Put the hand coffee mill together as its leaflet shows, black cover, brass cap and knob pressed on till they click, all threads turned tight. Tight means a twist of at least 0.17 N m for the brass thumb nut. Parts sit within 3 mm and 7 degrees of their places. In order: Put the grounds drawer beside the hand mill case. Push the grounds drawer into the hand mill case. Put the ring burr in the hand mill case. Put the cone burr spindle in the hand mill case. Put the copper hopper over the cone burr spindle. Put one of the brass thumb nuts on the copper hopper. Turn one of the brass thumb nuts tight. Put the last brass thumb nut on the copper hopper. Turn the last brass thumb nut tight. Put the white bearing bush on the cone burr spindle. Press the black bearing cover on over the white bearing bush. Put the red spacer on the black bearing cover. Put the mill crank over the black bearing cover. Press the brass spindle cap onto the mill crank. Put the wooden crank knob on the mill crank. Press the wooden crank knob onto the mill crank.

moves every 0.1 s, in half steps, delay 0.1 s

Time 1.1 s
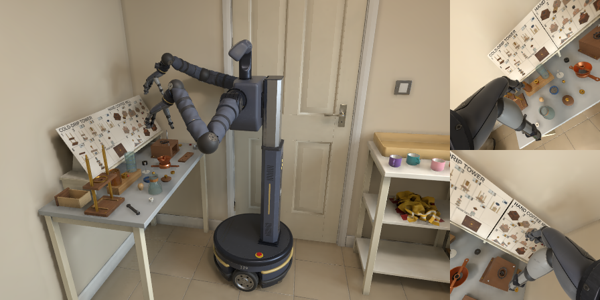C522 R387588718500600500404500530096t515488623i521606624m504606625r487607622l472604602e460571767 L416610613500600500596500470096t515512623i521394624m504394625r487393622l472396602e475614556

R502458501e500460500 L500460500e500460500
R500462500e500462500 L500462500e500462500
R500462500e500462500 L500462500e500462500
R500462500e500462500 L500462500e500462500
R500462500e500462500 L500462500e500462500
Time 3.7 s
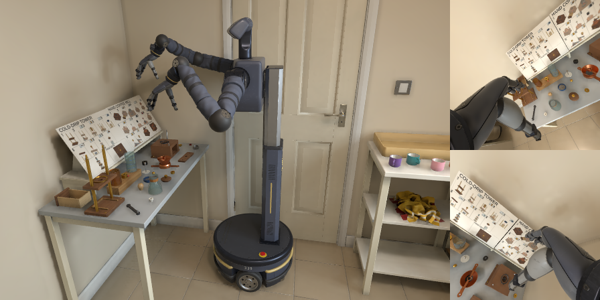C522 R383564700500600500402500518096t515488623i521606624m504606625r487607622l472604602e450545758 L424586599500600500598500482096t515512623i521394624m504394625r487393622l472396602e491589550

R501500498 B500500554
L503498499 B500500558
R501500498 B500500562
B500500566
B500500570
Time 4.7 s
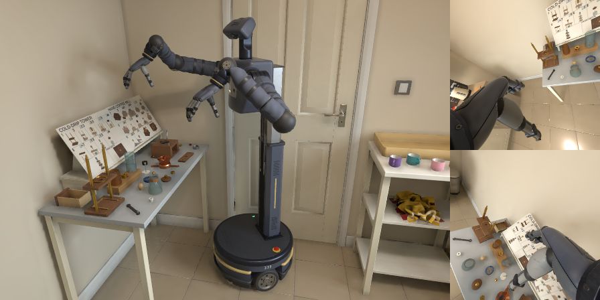C522 R390564629500600500404500472096t515488623i521606624m504606625r487607622l472604602e423545708 L472586557500600500596500528096t515512623i521394624m504394625r487393622l472396602e557589545

B500500584
R500500500 B500500585
B500500585
B500500585
B500500585
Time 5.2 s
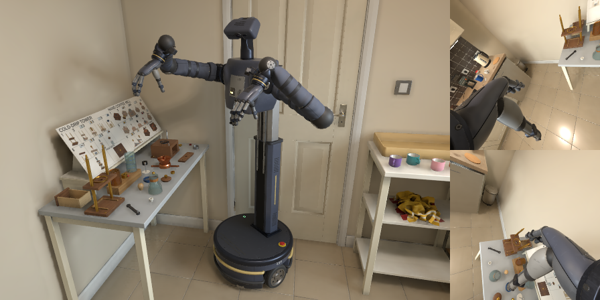C522 R416564582500600500419500441096t515488623i521606624m504606625r487607622l472604602e420545671 L518586543500600500581500559096t515512623i521394624m504394625r487393622l472396602e598590558

B500500585
B500500584
B500500582
B500500579
B500500577
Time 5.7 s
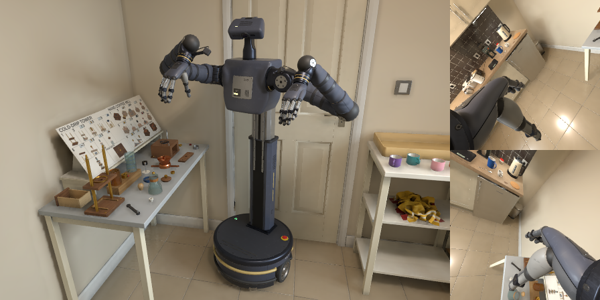C522 R453564550500600500442500419096t515488623i521606624m504606625r487607622l472604602e428545635 L561586544500600500558500581096t515512623i521394624m504394625r487393622l472396602e633590584

B500500574
B500500571
B500500567
B500500563
B500500559
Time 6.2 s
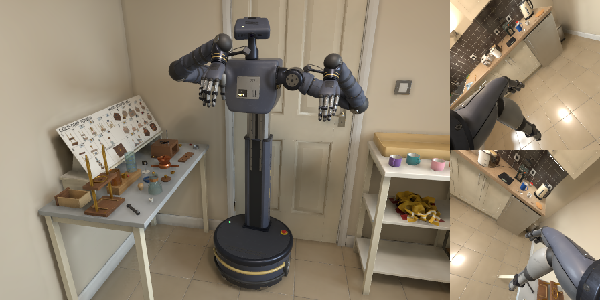C522 R492564532500600500467500406096t515488623i521606624m504606625r487607622l472604602e445545607 L597586556500600500533500594096t515512623i521394624m504394625r487393622l472396602e655590614

R496500503 B500500555
L498500499 B500500550
B500500544
B500500539
L497498501 B500500534
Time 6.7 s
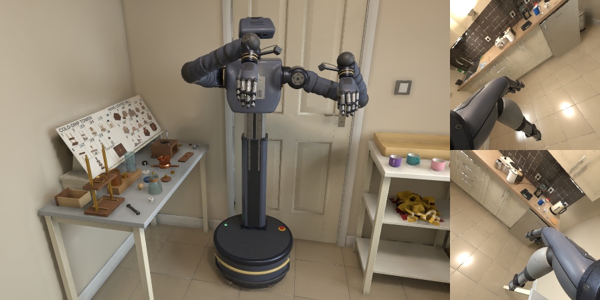C522 R522564526500600500486500401096t515488623i521606624m504606625r487607622l472604602e461545590 L621586571500600500514500599096t515512623i521394624m504394625r487393622l472396602e666589639

B500500529
R497498501 B500500523
L498500499 B500500517
R496500500 L496500498 B500500510
B500500505
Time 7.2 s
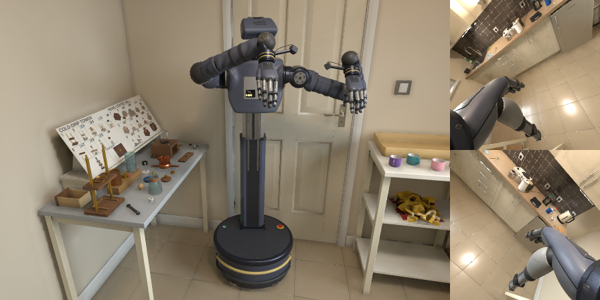C522 R537564526500600500496500400096t515488623i521606624m504606625r487607622l472604602e470545583 L631586580500600500504500600096t515512623i521394624m504394625r487393622l472396602e669589653

hold
hold
hold
R490520522500486500500
R479542543500474500500
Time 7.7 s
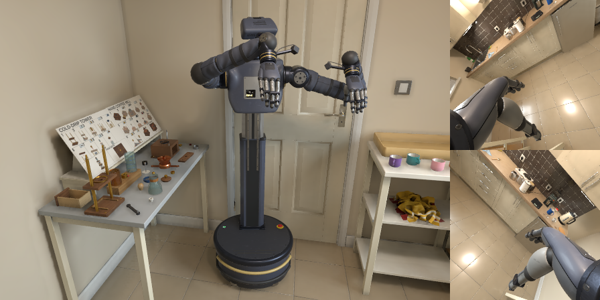C522 R538564525500600500497500400096t515488623i521606624m504606625r487607622l472604602e471545582 L632586581500600500503500600096t515512623i521394624m504394625r487393622l472396602e669589654

R468554555500466500500
R465556561500462500500
R467560562500462500500
R470560564503462499500
R470560564503462499500
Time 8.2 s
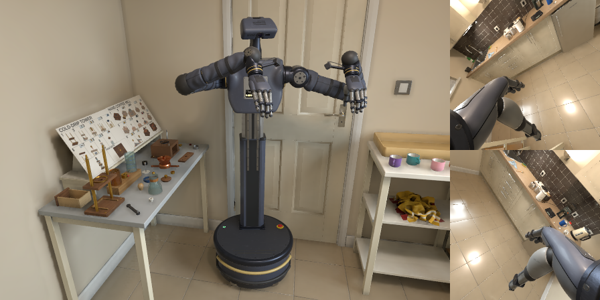C522 R531578540500600499528499404096t515488623i521606624m504606625r487607622l472604602e451558585 L631586581500600500503500600096t515512623i521394624m504394625r487393622l472396602e669589654

R470560561500462500500e431544536
R468560560502460501500e431538540
R469560563502460501500
R469560563502462501500
R470560561501462498500
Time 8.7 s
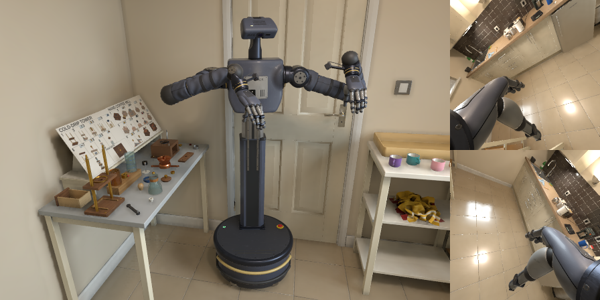C522 R522595557500600499561500421096t515488623i521606624m504606625r487607622l472604602e433570595 L632586581500600500503500600096t515512623i521394624m504394625r487393622l472396602e669589654

R470560561501462498500
R469560563502462501500
R469560563502462501500
R469560563500462500500
R470560561500462500500
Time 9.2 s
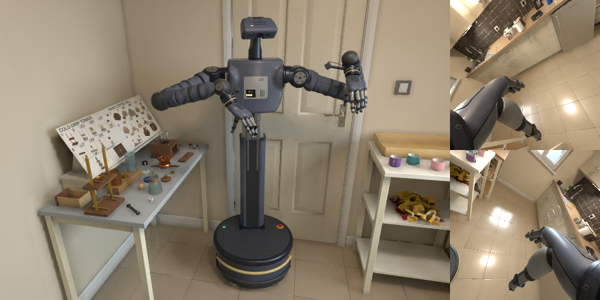C522 R514611574500600500585500447096t515488623i521606624m504606625r487607622l472604602e418579610 L632586581500600500503500600096t515512623i521394624m504394625r487393622l472396602e669589654

R470558561502462501500
R472552553503466499500
R477542542501472498500
R487526525500484500500
hold
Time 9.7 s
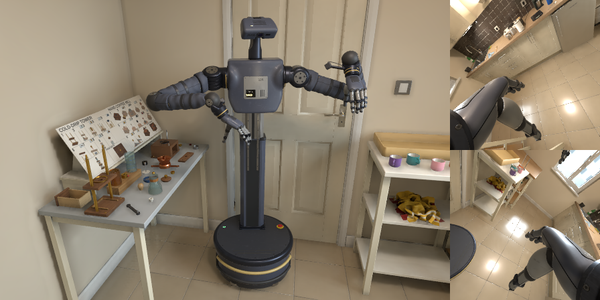C522 R506626589500600500597499478096t515488623i521606624m504606625r487607622l472604602e409583624 L632586581500600500503500600096t515512623i521394624m504394625r487393622l472396602e669589654

hold
hold
hold
hold
B505500501
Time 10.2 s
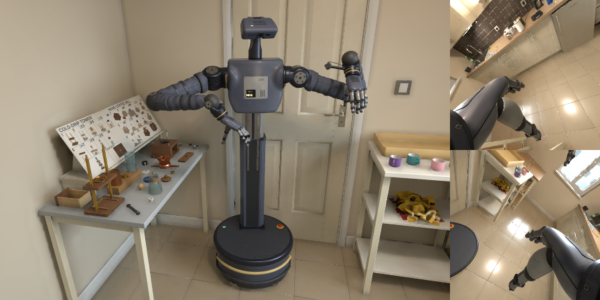C522 R506627590500600500598500480096t515488623i521606624m504606625r487607622l472604602e409583624 L632586581500600500503500600096t515512623i521394624m504394625r487393622l472396602e669589654

B513500502
B522500503
B530500504
B539500506
B547500507
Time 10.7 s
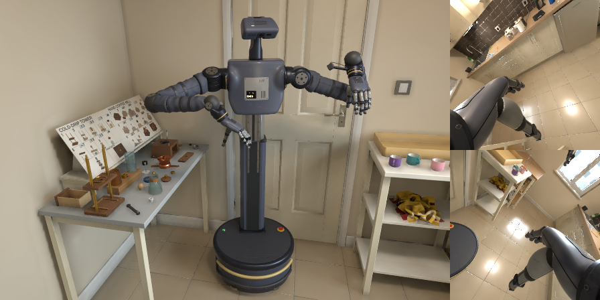C522 R506626581500600500598500480096t515488623i521606624m504606625r487607622l472604602e409583615 L632585573500600500502500600096t515512623i521394624m504394625r487393622l472396602e669589646

B553500508
B558501508
B563501509
B566501508
B568500508
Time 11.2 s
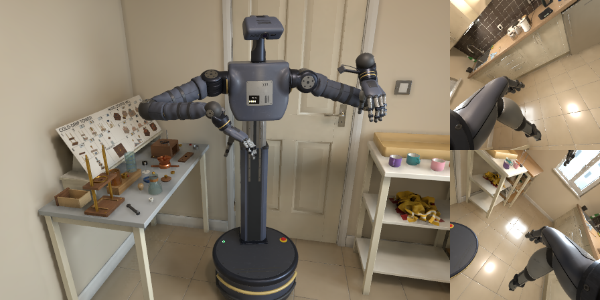C522 R509627547500600500599500484096t515488623i521606624m504606625r487607622l472604602e411583581 L635586543500600500499500600096t515512623i521394624m504394625r487393622l472396602e670589621

R500500500 B569501509
B569501510
B568501509
B565500507
B560500507
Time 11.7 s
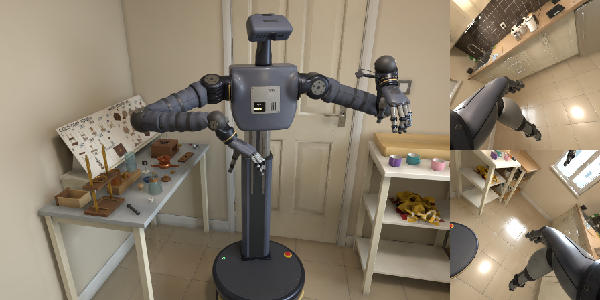C522 R513627508500600500599500487096t515488623i521606624m504606625r487607622l472604602e414583539 L640586509500600500495500600096t515512623i521394624m504394625r487393622l472396602e672589588

B555500507
B549500508
B542500507
B534500505
B525500503
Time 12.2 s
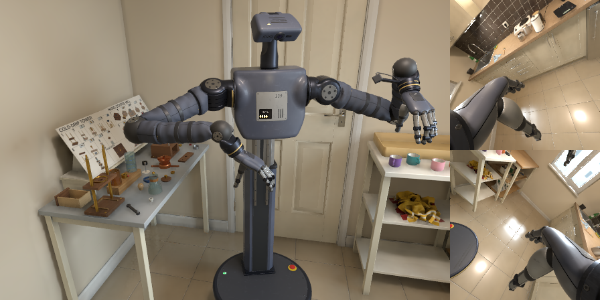C522 R517627480500600500599500490096t515488623i521606624m504606625r487607622l472604602e417583508 L643586484500600500493500600096t515512623i521394624m504394625r487393622l472396602e673589563

B516500502
B508500501
B504500498
B506500492
B511500484
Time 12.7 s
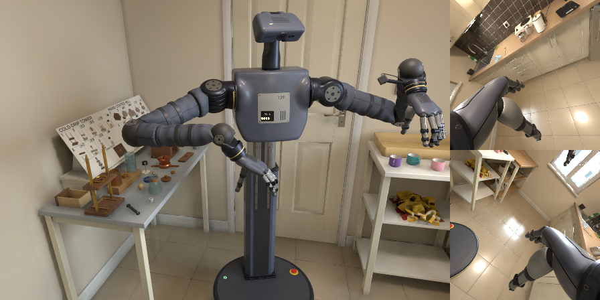C522 R518627475500600500599500490096t515488623i521606624m504606625r487607622l472604602e418583499 L644586478500600500493500600096t515512623i521394624m504394625r487393622l472396602e674589555

B516500477
B522500470
R497502496 L497500494 B527499464
L497500496 B531499457
B536499452
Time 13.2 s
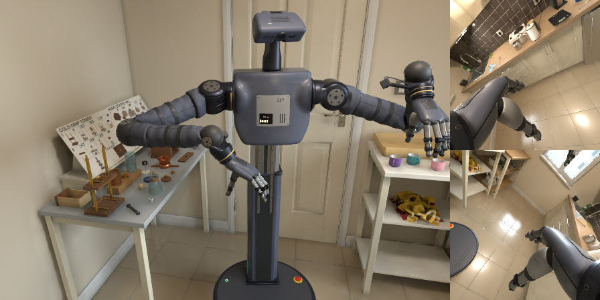C522 R508627466500600500598500479096t515488623i521606624m504606625r487607622l472604602e413583500 L634586456500600500503500600096t515512623i521394624m504394625r487393622l472396602e673589533

B540498447
B544498441
B548497437
L496500498 B551497433
B554496429
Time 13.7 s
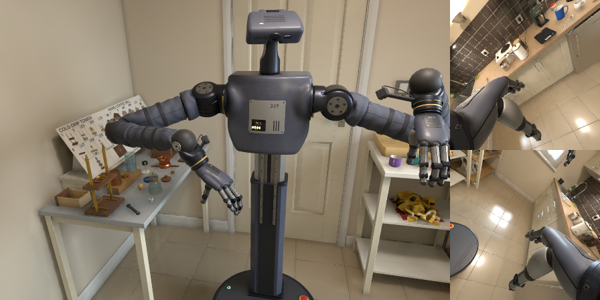C522 R486627451500600500591500458096t515488623i521606624m504606625r487607622l472604602e401583505 L607586414500600500525500597096t515512623i521394624m504394625r487393622l472396602e662589483

R497500501 B557496426
B559496423
B560495421
R497500501 B562495418
R496500503500502500500 L496498503 B563495418
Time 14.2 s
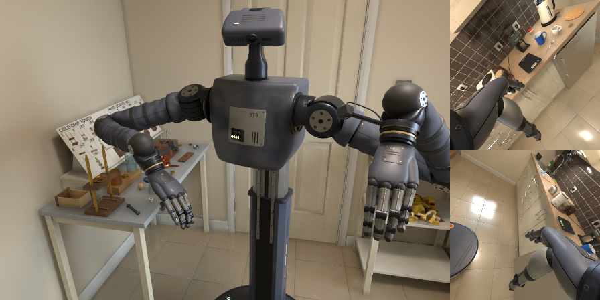C522 R453627440500600500575500433096t515488623i521606624m504606625r487607622l472604602e387583516 L557586368500600500552500585096t515512623i521394624m504394625r487393622l472396602e631589420

B563495418
B563495417
B563495418
L498498504 B562495419
B561495420
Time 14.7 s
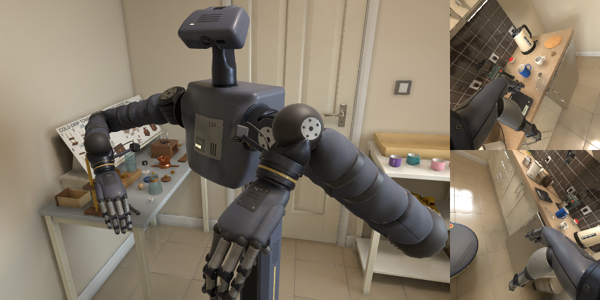C522 R414627438500600500549500413096t515488623i521606624m504606625r487607622l472604602e377583532 L491586338500600500576500564096t515512623i521394624m504394625r487393622l472396602e578588363

B559495423
B557495426
B554495430
B551496434
B548496439
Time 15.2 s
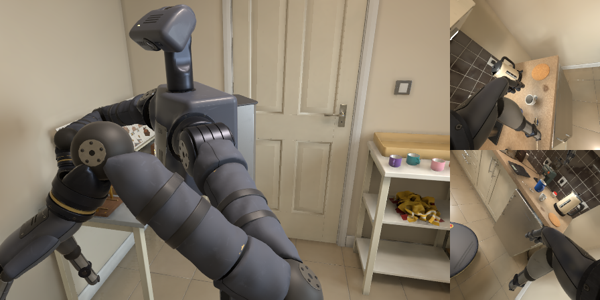C522 R383627447500600500525500403096t515488623i521606624m504606625r487607622l472604602e372583549 L431586330500600500591500542096t515512623i521394624m504394625r487393622l472396602e514588329

B545496443
B541497448
L504500502 B536497455
B532498461
R504498500 B527498468
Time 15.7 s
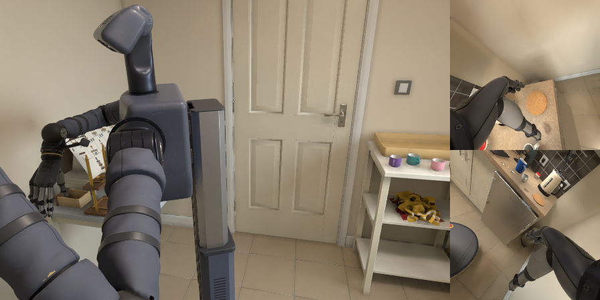C522 R359627462500600500501500400096t515488623i521606624m504606625r487607622l472604602e371583563 L377586337500600500598500519096t515512623i521394624m504394625r487393622l472396602e462588316

B522498475
R503498499500498500500 L504498497 B517499481
B512499488
R502500496 L505498498 B507499493
R504500497 B503499496
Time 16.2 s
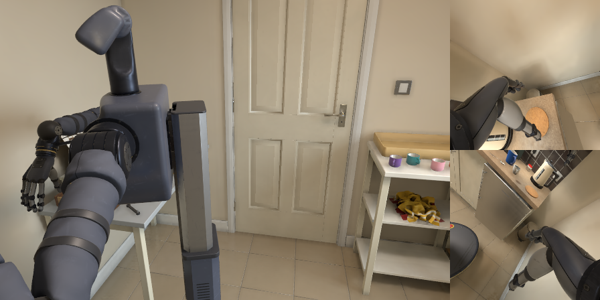C522 R350627468500600500493500400096t515488623i521606624m504606625r487607622l472604602e371583568 L358586342500600500599500511096t515512623i521394624m504394625r487393622l472396602e437589314

B500499494
B499499487
B500499479
R498500504 L498500504 B500499472
B500499468
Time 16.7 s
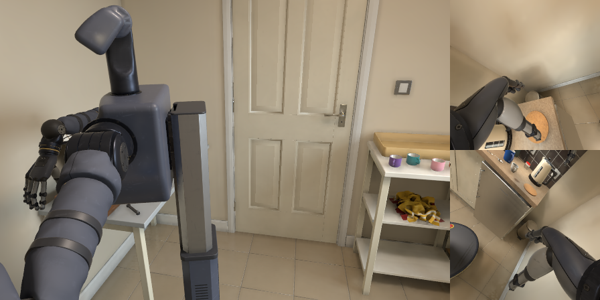C522 R351627472500600500489500401096t515488623i521606624m504606625r487607622l472604602e374583570 L354586345500600500600500507096t515512623i521394624m504394625r487393622l472396602e432589315

B500499462
B500499456
L500500500 B499499451
B499499445
R501500503 L499498502 B500499440
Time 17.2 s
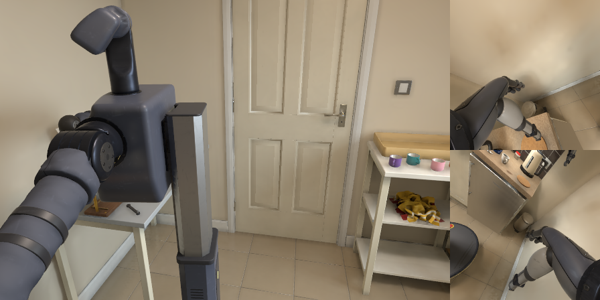C522 R355627486500600500473500404096t515488623i521606624m504606625r487607622l472604602e393583579 L338586361500600500600500491096t515512623i521394624m504394625r487393622l472396602e411589318

B500499435
B499499433
B499499428
L502500501 B499499424
B499499422
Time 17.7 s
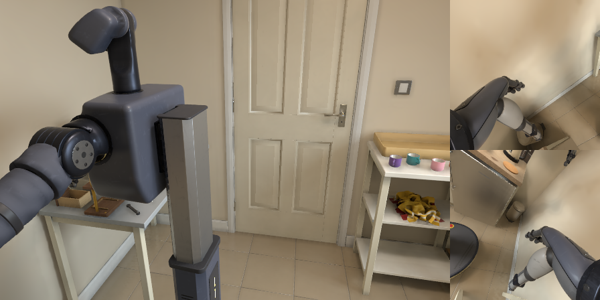C522 R367627507500600500449500414096t515488623i521606624m504606625r487607622l472604602e427583588 L318586391500600500594500465096t515512623i521394624m504394625r487393622l472396602e379588329

B499499420
B499499417
B499499416
B499498416
B499498416
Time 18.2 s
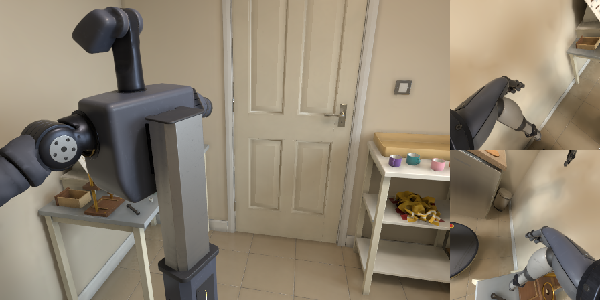C522 R388627528500600500425500433096t515488623i521606624m504606625r487607622l472604602e469583586 L306586432500600500579500438096t515512623i521394624m504394625r487393622l472396602e345588354

B499498416
B499498417
B499498419
B499498421
B499498423
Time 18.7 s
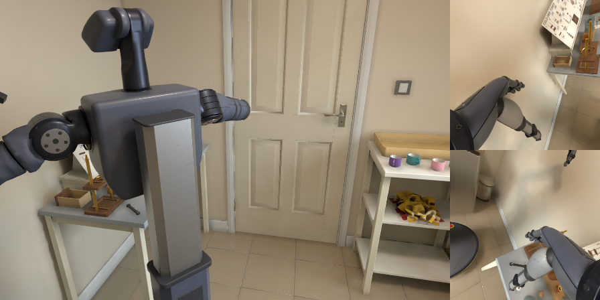C522 R415627541500600500408500460096t515488623i521606624m504606625r487607622l472604602e510583571 L307586475500600500556500417096t515512623i521394624m504394625r487393622l472396602e320588389

B499498427
B499498431
B499498435
B499498439
B499498444
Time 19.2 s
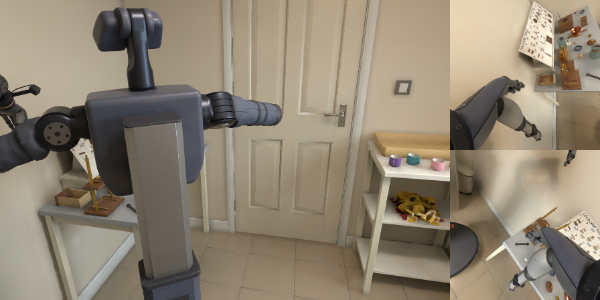C522 R439627545500600500401500485096t515488623i521606624m504606625r487607622l472604602e540583548 L318586510500600500532500405096t515512623i521394624m504394625r487393622l472396602e308588425

L499500497 B499498450
B498498456
B498498462
B498498466
R498500499 B498498473
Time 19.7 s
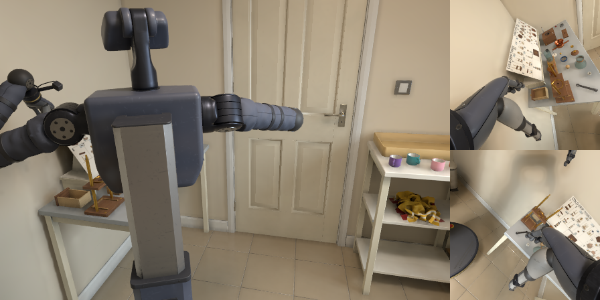C522 R456627544500600500400500503096t515488623i521606624m504606625r487607622l472604602e556583528 L330586531500600500515500401096t515512623i521394624m504394625r487393622l472396602e305589450

B498497480
L498500499 B498497487
B499497493
R498498499
L498500499
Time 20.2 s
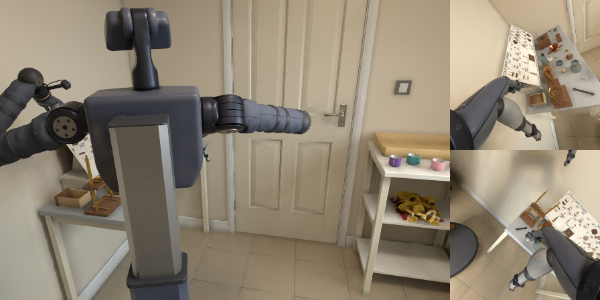C522 R461627543500600500400500509096t515488623i521606624m504606625r487607622l472604602e561583520 L335586537500600500509500400096t515512623i521394624m504394625r487393622l472396602e306589459

hold
hold
hold
hold
hold
B500500500
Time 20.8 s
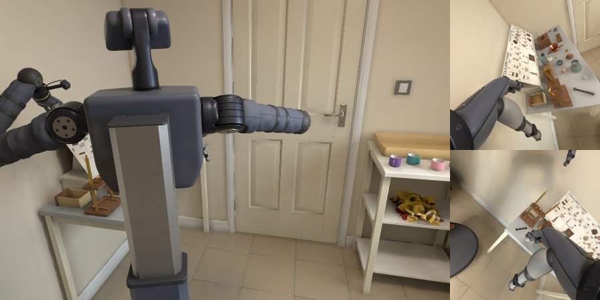C522 R461627543500600500400500508096t515488623i521606624m504606625r487607622l472604602e561583520 L334586536500600500509500400096t515512623i521394624m504394625r487393622l472396602e306589459

Lr500504501
Li501500500m501500500r500524499l501512505
Li502500500m502500500r501557481l505543504
Li502500500r502559455l507562480
Lr502537451l505549456
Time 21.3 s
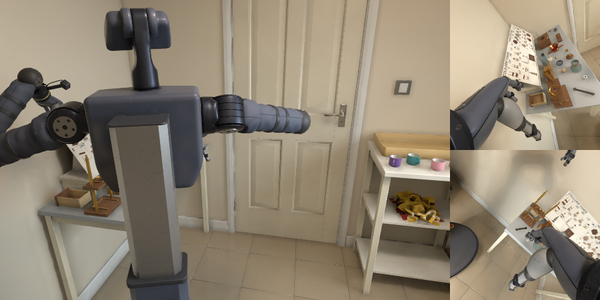C522 R460627543500600500400500508096t515488623i521606624m504606625r487607622l472604602e561583521 L334586536500600500509500400096t515512623i523395624m505394625r488438612l475426609e306589459

Ll503521459
hold
Lr501500498l500499492
L495508504t500499500i500503501r501499495l500499495
L484534517500504500500t500492502i500506502m500504500
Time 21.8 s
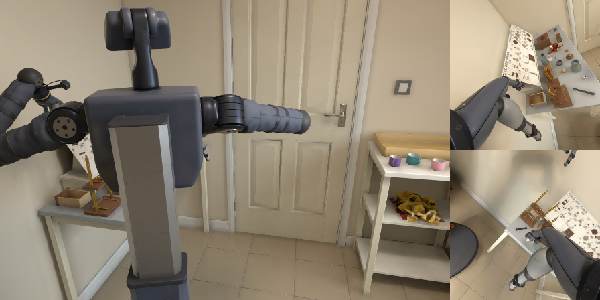C522 R461627543500600500400500508096t515488623i521606624m504606625r487607622l472604602e561583520 L334586537500600500509500400096t515512623i523395624m506394625r490460570l479461562e306589459

L474560531500508500500t500499500i500502501m500501500
L467574541500508500500t500499500m500502500
L461580543500508500500t500502500
L461584543500510500500
L462584545502510501500
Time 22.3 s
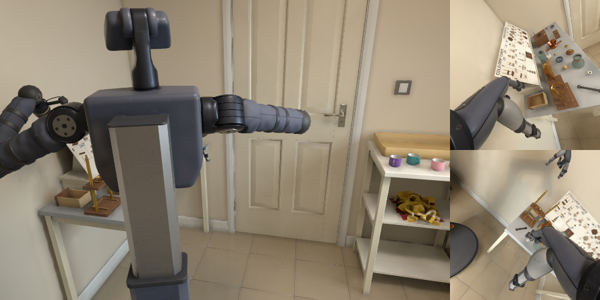C522 R461627543500600500400500508096t515488623i521606624m504606625r487607622l472604602e561583520 L326604546501600499502499400096t515510624i523397625m506396625r490460566l479461559e309597457

L462584545502510501500
L462584545502510501500
L460582544502510501500
L462582545502510501500
L462584545502508501500
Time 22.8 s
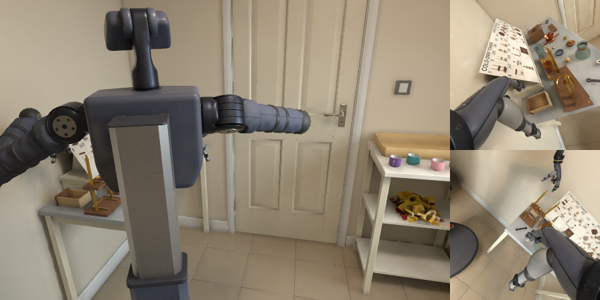C522 R461627543500600500400500508096t515488623i521606624m504606625r487607622l472604602e561583520 L315627558500600499493499400096t515509624i523397625m506397625r490460566l479461559e312603459

L462584545502508501500
L462582545502510501500
L462582545502510501500
L462582545502510501500
L462582545502510501500
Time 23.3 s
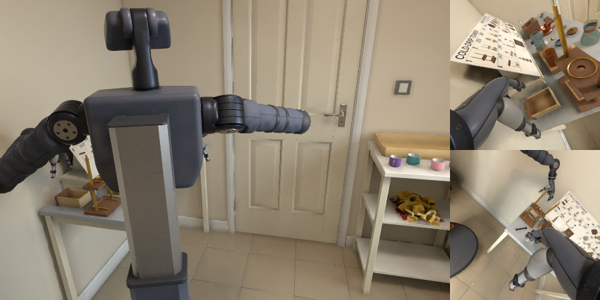C522 R461627543500600500400500508096t515488623i521606624m504606625r487607622l472604602e561583520 L305650570500600499484499401096t515509624i523397625m506397625r490460566l479461559e316608469

L462582545502508501500
L464580542502508501500
L475574530502506501500
L486558517
L494530508502502501500
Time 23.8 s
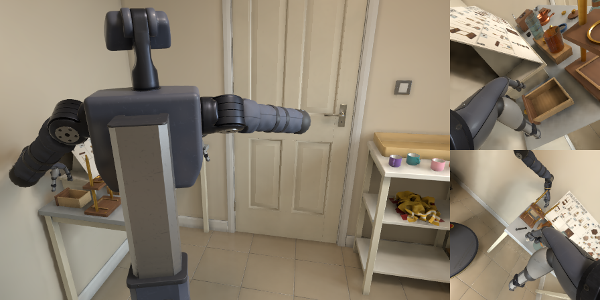C522 R461627543500600500400500508096t515488623i521606624m504606625r487607622l472604602e561583520 L296671580501600499477499403096t515509624i523397625m506397625r490460566l479461559e323613487

hold
hold
hold
hold
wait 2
L503516511
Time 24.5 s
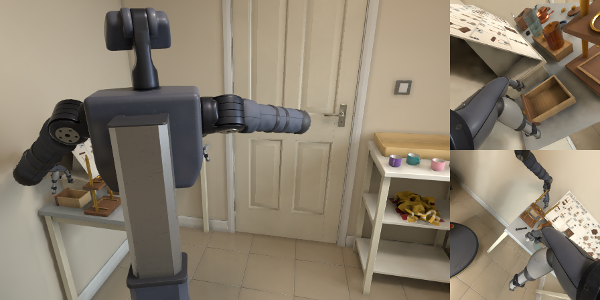C522 R461627543500600500400500508096t515488623i521606624m504606625r487607622l472604602e561583520 L296674581500600500476500403096t515509624i523397625m506397625r490460566l479461559e325613490

L507532520
L507542522
L505544516
L502544508
L502538501
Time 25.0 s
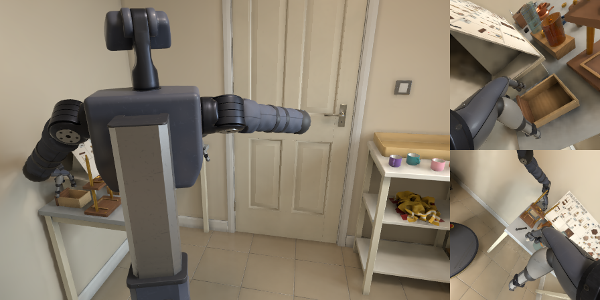C522 R461627543500600500400500508096t515488623i521606624m504606625r487607622l472604602e561583520 L297682585501600500476500403096t515509624i523397625m506397625r490460566l479461559e329613498

L500522500
hold
hold
Lt500494501i500502500m500504500
Lt500493501i500503500m500505500
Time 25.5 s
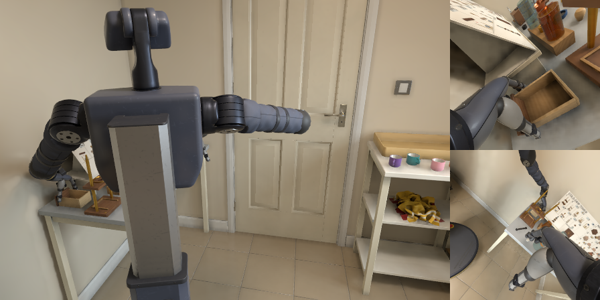C522 R461627543500600500400500508096t515488623i521606624m504606625r487607622l472604602e561583520 L297687585500600500476500403096t515509624i523398625m506397625r490460566l479461559e331612502

Lm500505500
Lt500501500i501495499m500505500
Lm500505500
Lm500505500
Lm500505500
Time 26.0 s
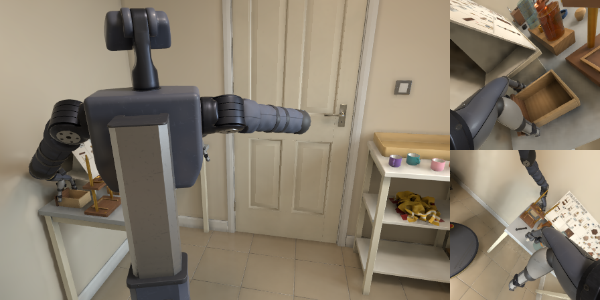C522 R461627543500600500400500508096t515488623i521606624m504606625r487607622l472604602e561583520 L297687585500600500476500403089t515506625i524399626m506405625r490460566l479461559e331612502

Lm501505500
Lm501500500
Lt500486502i500504501m500506500r500500499l500500499
Lt501471502i499512503m500512499r500500497l501500497
Lt501461500i499516503m499519498
Lm499520497r500500497l501499497
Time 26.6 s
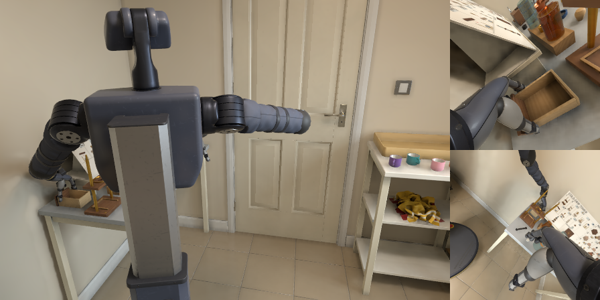C522 R461627543500600500400500508096t515488623i521606624m504606625r487607622l472604602e561583520 L297687585500600500476500403082t515502625i524402627m506408625r490460565l479461558e331612502

Li499513502m499521497r500500497l501500498
L500498500l500500498
L498490499t501464499m500520497r500500497l500500498
L498478499
L500470500r499500497l500499498
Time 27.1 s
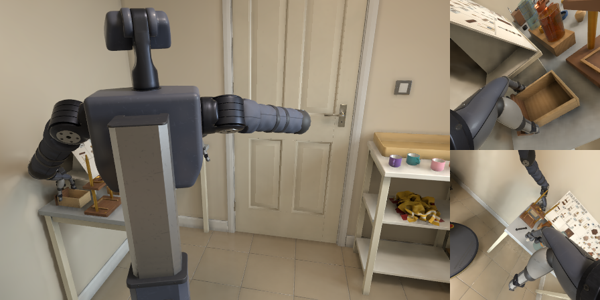C522 R461627543500600500400500508096t515488623i521606624m504606625r487607622l472604602e561583520 L297686585500600500476500403080t515502625i523405627m506409625r491460560l479460554e331613501

L503470499
L501480498
Lr500499499l500499499
hold
hold
L500468479500506500500r500499499l500499499
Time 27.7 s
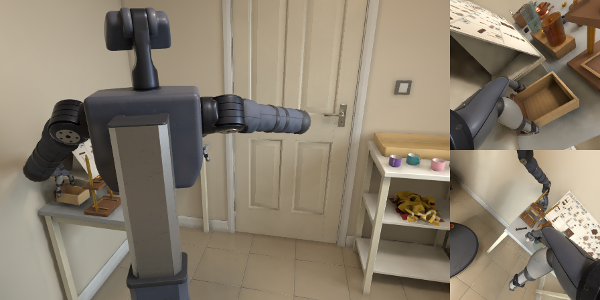C522 R461627543500600500400500508096t515488623i521606624m504606625r487607622l472604602e561583520 L297681585500600500476500403080t515502625i523405627m506409625r490459557l478459552e329613497

L497438455500512500500
L493426433500518500500
L493424419500522500500r500498499
L495422416500524500500
L501422419499526497500
